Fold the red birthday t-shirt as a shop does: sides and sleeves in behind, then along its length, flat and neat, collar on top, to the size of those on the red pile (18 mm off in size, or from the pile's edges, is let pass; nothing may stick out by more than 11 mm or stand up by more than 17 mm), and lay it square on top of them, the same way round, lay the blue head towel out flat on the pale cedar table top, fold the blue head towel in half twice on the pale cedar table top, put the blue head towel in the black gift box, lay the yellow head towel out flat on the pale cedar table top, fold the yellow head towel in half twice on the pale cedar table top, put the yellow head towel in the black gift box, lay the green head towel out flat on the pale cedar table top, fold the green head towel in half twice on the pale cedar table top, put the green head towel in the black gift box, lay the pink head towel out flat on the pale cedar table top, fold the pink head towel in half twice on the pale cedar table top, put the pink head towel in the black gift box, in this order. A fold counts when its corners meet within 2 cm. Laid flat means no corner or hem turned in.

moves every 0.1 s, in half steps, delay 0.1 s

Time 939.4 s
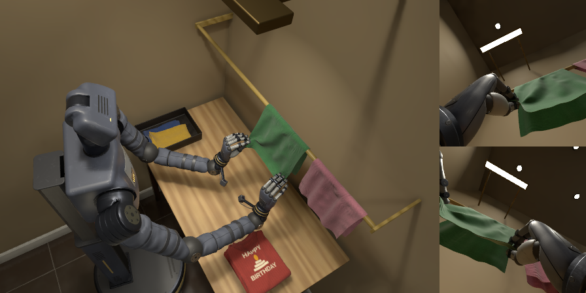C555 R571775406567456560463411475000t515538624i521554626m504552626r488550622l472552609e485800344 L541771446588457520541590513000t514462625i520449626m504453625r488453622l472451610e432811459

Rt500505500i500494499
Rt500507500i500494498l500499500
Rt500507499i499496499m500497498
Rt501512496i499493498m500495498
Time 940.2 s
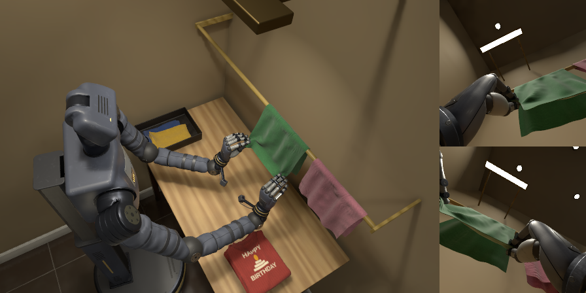C555 R571775406567456560463411475000t515539625i522550625m504547626r488547622l472549609e485800344 L541771445588457520541590513000t514462625i520449626m504453625r488453622l472451610e432811459

R493496497
R488494492 L495496497
R485490491 L493496497
R479486488499500502500 L493496497
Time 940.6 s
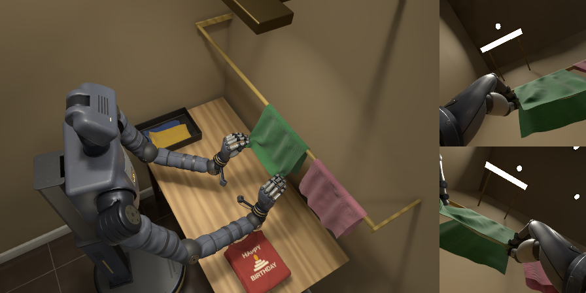C555 R568774405567456560463411475000t516539625i523549625m505547625r488547622l472549609e482802341 L541771445588457520541590513000t514462625i520449626m504453625r488453622l472451610e432811458

R475486486 L491494496
R475486486 L491494496502498501500
R475486488500498500500 L491494496
R479486488e487506472 L493494497
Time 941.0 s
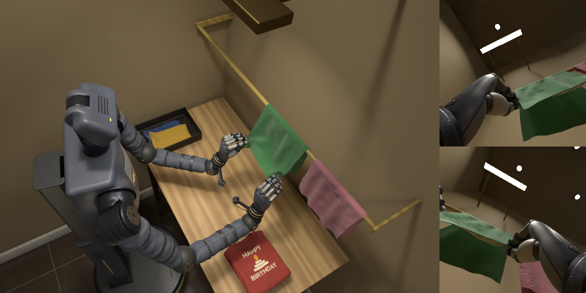C555 R563771402567457560464410475000t516539625i523549625m505547625r488547622l472549609e477805335 L539769444588457520541590514000t514462625i520449626m504453625r488453622l472451610e430812458

R483488490e489504475 L493496497
R485492493 L495498497
R491494496 L496498498
hold
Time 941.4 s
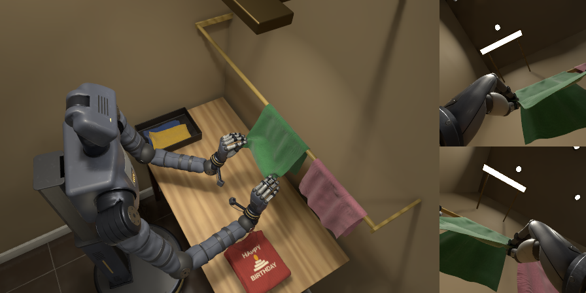C555 R560769400567457561464410475000t516539625i523549625m505547625r488547622l472549609e475806332 L538769444588457520541590514000t514462625i520449626m504453625r488453622l472451610e429812458

R498500499
hold
hold
hold
hold
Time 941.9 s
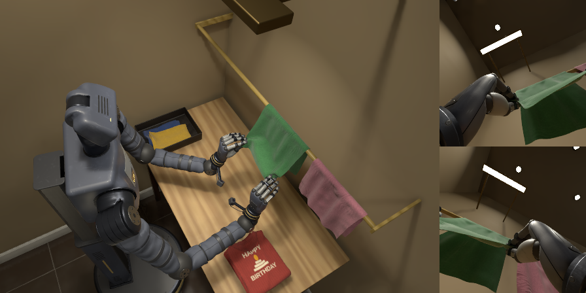C555 R560769400567457561464410475000t516539625i523549625m505547625r488547622l472549609e475806332 L538769444588457520541590514000t514462625i520449626m504453625r488453622l472451610e429812458

hold
R495492497499500502500 L494492499500502500500
R489484495 L486484496500504500500
R481474489 L477474492500506500500
R475466486 L474466490500508500500e480502515
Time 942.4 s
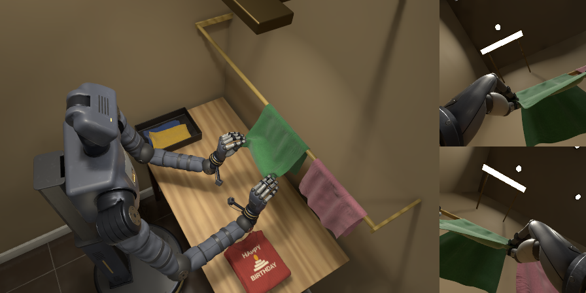C555 R558766399567458561465410475000t516539625i523549625m505547625r488547622l472549609e473807329 L535766443589457518541590513000t514462625i520449626m504453625r488453622l472451610e426813459

R472456485499500502500 L469456490499510502500e479502517
R472448485 L469448490497510501500
R474444486497500501500 L471444491499512502500
R477442487497500501500 L477442493499512502500
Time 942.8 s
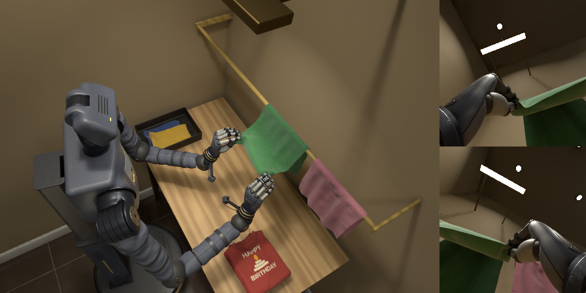C555 R552755396568459561466409477000t516539625i523549625m505547625r488547622l472549609e469807323 L529755440590459511540591509000t514462625i520449626m504453625r488453622l472451610e422813462

R483440490499500502500 L480440495499510502500
R485438493498500504500 L484438497499510502500
R487436494 L486438498501510503500
R487436494497500501500 L487436499501510503500
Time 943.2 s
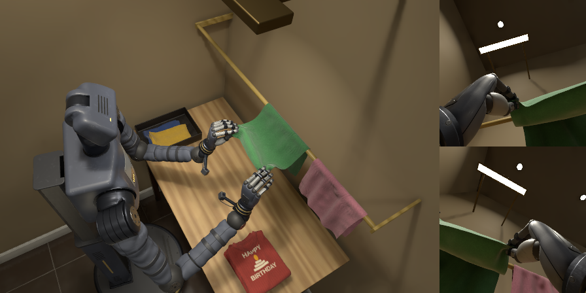C555 R550744395568461562468408478000t516539625i523549625m505547625r488547622l472549609e468807321 L526744439592460505539592505000t514462625i520449626m504453625r488453622l472451610e421814463

R489436495499500502500 L488434497498510504500
R490436498498500504500 L490434498498512504500
R493434497 L492436498501510503500
R495434497497500501500 L493436501501510503500
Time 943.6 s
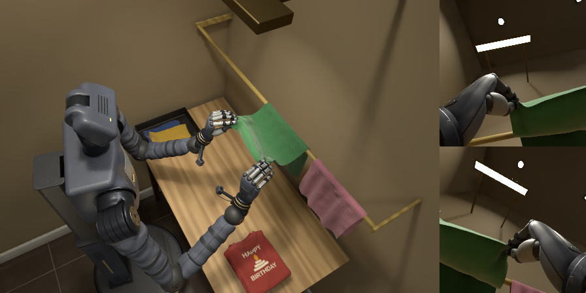C555 R547730394569464562470407479000t516539625i523549625m505547625r488547622l472549609e470806321 L524730438593463498537593502000t514462625i520449626m504453625r488453622l472451610e424813462

R494436499496502503500 L495436502498510504500
R494436499 L495434502500510504500
R496434498499500502500 L496434500500510504500
R496434498498500504500 L496436500501510503500
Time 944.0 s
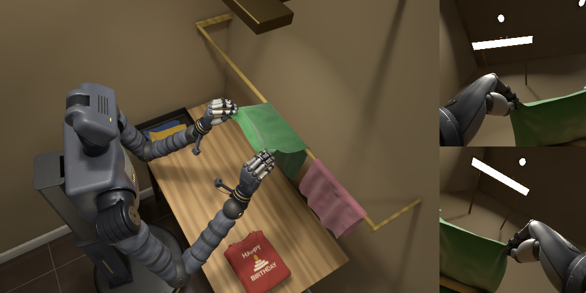C555 R546714393570466563471406481000t516539625i523549625m505547625r488547622l472549609e476804325 L523714438594466490534594500000t514462625i520449626m504453625r488453622l472451610e433810459

R496436498498500504500 L497436501501510503500
R496436500496500503500 L496436503500508504500
R497434501 L496434503500508504500
R496434498499500502500 L497434501500510504500e553470481
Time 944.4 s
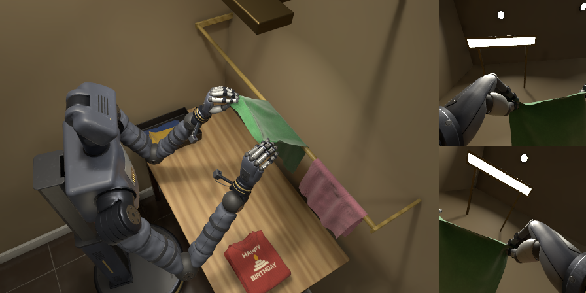C555 R546701393571469563473405483000t516539625i523549625m505547625r488547622l472549609e484800331 L522701438594469484531595498000t514462625i520449626m504453625r488453622l472451610e444806453

R498436499498500504500 L497434501499508502500e555466495
R497436501 L498436504499506502500e555462501
R499434502496500503500 L498436504500504504500e556458504
R500434500 L499436502500502504500e554454507
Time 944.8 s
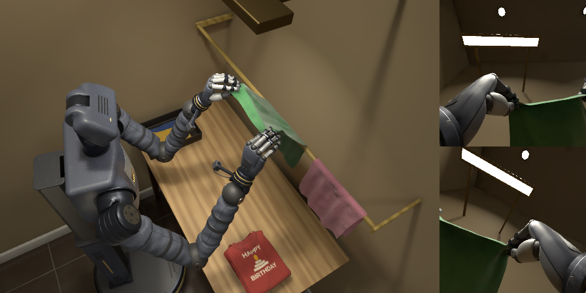C555 R546687394571472564475404485000t516539625i523549625m505547625r488547622l472549609e493794338 L522687438593472479528596496000t513461625i520449626m504453626r488453622l472451610e456797453

R500434500498502504500 L499436502500500504500e553450514
R499436502498502504500 L500434500500500504500e550446521
R501436503496500503500 L499434502501500503500e547442531
R501434503496500503500 L501436503503500504500e544438538
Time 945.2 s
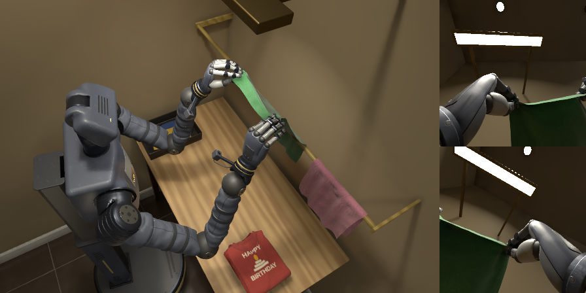C555 R546673394572475564478403487000t516539625i523549625m505547625r488547622l472549609e501784345 L522673438594474478525597497000t513461625i520449626m504453626r488453622l472451610e466786457

R502434501498500504500e540440510 L501436503502500505500e541434544
R502434501498500504500e537438506 L501434503e534430549
R501436503496502503500e533436509 L501434503500500504500e530426554
R503436504496500505500 L503436504502500505500e525420556
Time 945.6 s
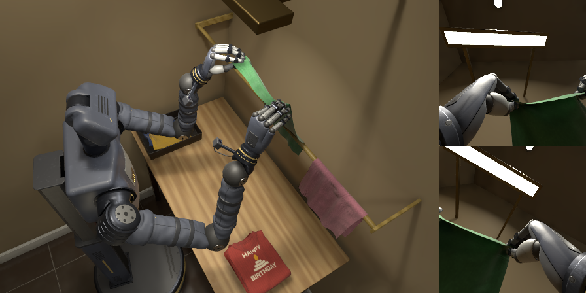C555 R547659394573478565480403489000t516539625i523549625m505547625r488547622l472549609e509770347 L523659439595478478522598498000t513461625i520449626m504453626r488453622l472451610e474771468

R502436505496500505500 L503436504502500505500e519416559
R504436506496500505500e525430503 L504436506502500505500e511414556
R505442504e521436499 L505442504502500505500e505420551
R504452502498502504500e513446500 L503452504500500504500e500432542
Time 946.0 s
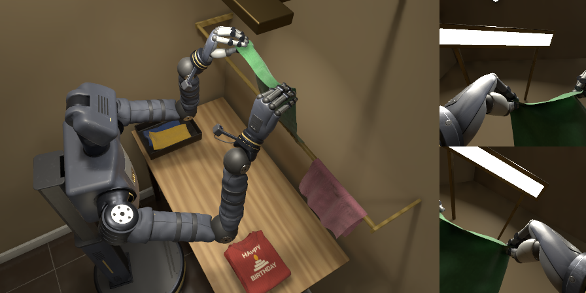C555 R548647396573482565483402492000t516539625i523549625m505547625r488547622l472549609e514759348 L524647440596482478518598499000t513461625i520449626m504453626r488453622l472451610e477757477

R502466501498502504500e509460504 L504466502e496448531
R502474501 L502474501501500503500e497462521
L501488503e498482514
R502496501 Le499494502
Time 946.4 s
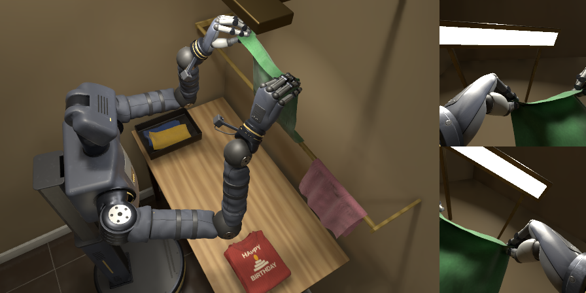C555 R548640396574484565485401493000t516539625i523549625m505547625r488547622l472549609e516750348 L525640441596484478516599499000t513461625i520449626m504453626r488453622l472451610e476745485

hold
R498498499500500500500
hold
L498498499
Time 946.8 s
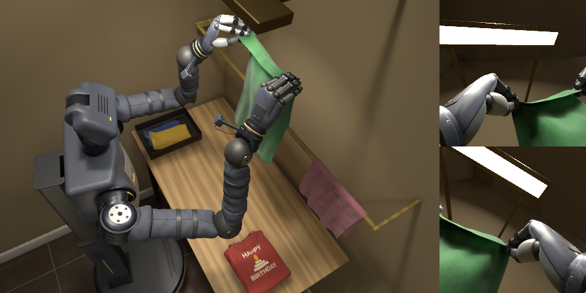C555 R548640396574484565485401493000t516539625i523549625m505547625r488547622l472549609e516750348 L525641441596485478516599499000t513461625i520449626m504453626r488453622l472451610e476745485

R500500500
hold
hold
hold
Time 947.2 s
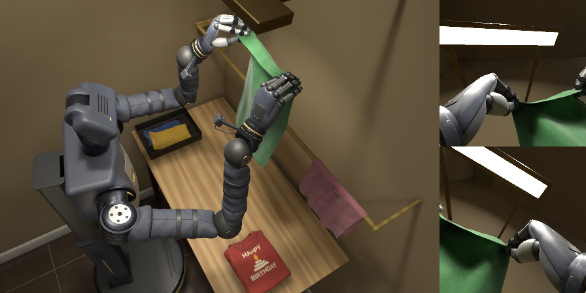C555 R549640396574484565485401493000t516539625i523549625m505547625r488547622l472549609e516750348 L525640441596484478516599499000t513461625i520449626m504453626r488453622l472451610e476745485

hold
hold
hold
hold
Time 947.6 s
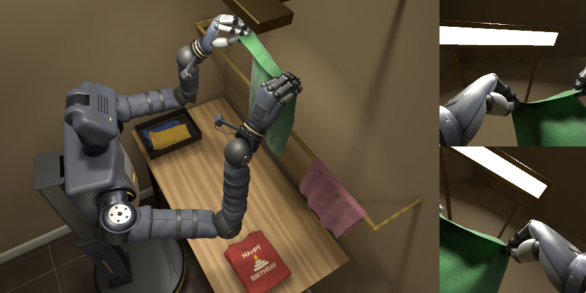C555 R549640396574484565485401493000t516539625i523549625m505547625r488547622l472549609e516750348 L525640441596484478516599499000t513461625i520449626m504453626r488453622l472451610e476745485

hold
hold
hold
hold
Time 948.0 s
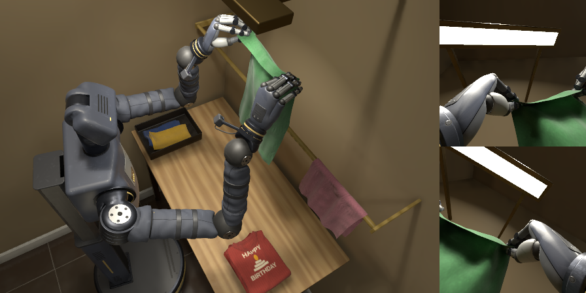C555 R549640396574484565485401493000t516539625i523549625m505547625r488547622l472549609e516750348 L525640441596484478516599499000t513461625i520449626m504453626r488453622l472451610e476745485

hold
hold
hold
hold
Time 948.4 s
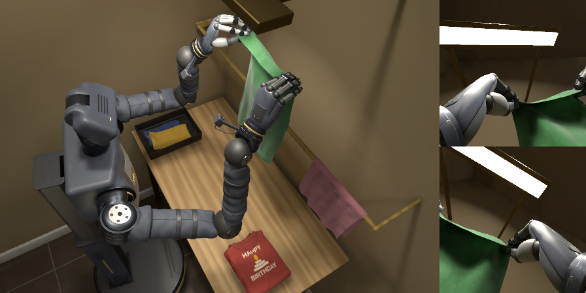C555 R549640396574484565485401493000t516539625i523549625m505547625r488547622l472549609e516750348 L525640441596484478516599499000t513461625i520449626m504453626r488453622l472451610e476745485

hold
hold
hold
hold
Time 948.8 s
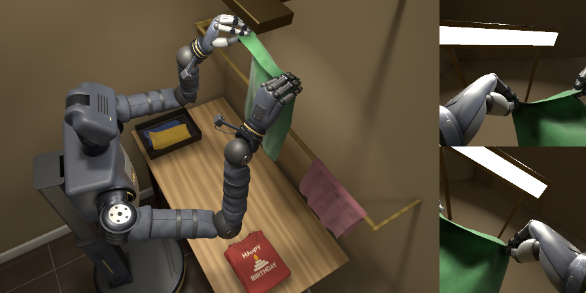C555 R549640396574484565485401493000t516539625i523549625m505547625r488547622l472549609e516750348 L525640441596484478516599499000t513461625i520449626m504453626r488453622l472451610e476745485

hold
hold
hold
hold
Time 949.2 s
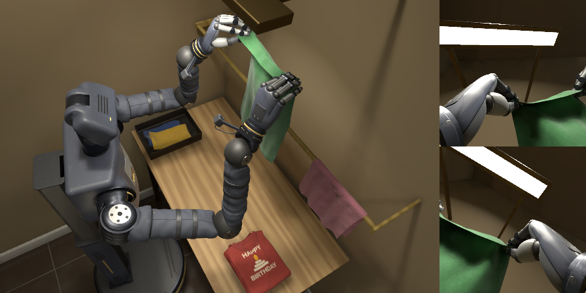C555 R549640396574484565485401493000t516539625i523549625m505547625r488547622l472549609e516750348 L525640441596484478516599499000t513461625i520449626m504453626r488453622l472451610e476745485

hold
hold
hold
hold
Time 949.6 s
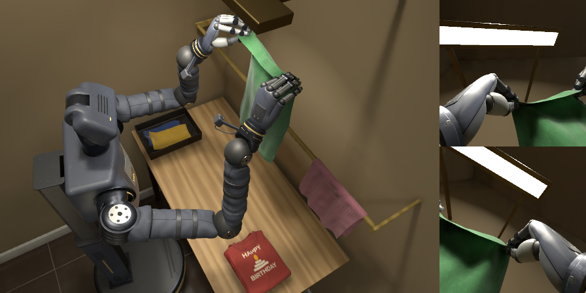C555 R549640396574484565485401493000t516539625i523549625m505547625r488547622l472549609e516750348 L525640441596484478516599499000t513461625i520449626m504453626r488453622l472451610e476745485

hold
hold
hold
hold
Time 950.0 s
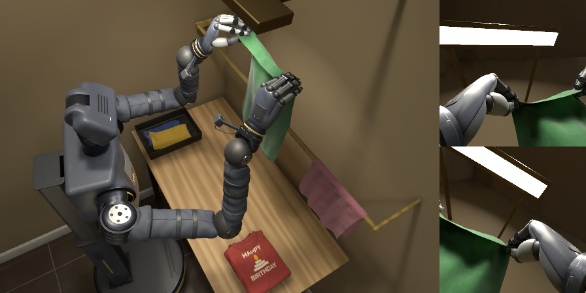C555 R549640396574484565485401493000t516539625i523549625m505547625r488547622l472549609e516750348 L525640441596484478516599499000t513461625i520449626m504453626r488453622l472451610e476745485

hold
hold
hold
B500500507
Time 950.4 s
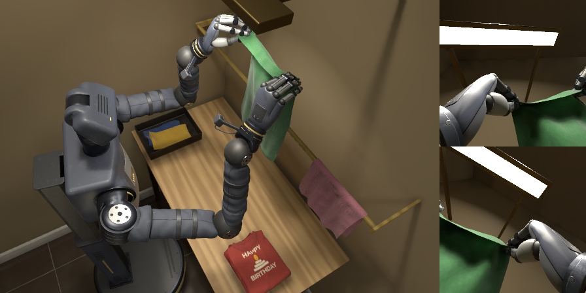C555 R549640396574484565485401493000t516539625i523549625m505547625r488547622l472549609e516750348 L525640441596484478516599499000t513461625i520449626m504453626r488453622l472451610e476745485

B500500522
R498500504 L498500504 B500500539
B500500554
R496498514 L495500511498498499500 B500500563
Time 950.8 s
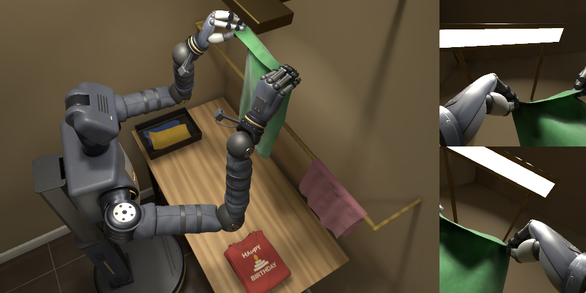C555 R548641410567484572486401492000t516539625i523549625m505547625r488547622l472549609e520750360 L520640452598485488516599501000t513462625i520449626m504453626r488453622l472451610e467745492

B500500568
L497500501500500500500 B500500566
B500500559
B500500547
